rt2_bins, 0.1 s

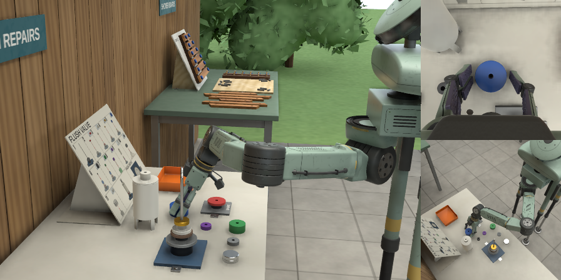R 750 -102 26, 45 0 -89, 0 -100 0, 76. Base. Camera 496 1372 691, 11 -95 -29, -99 -12 2

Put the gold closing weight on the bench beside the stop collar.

0 126 128 132 128 128 128 94 128 128 128
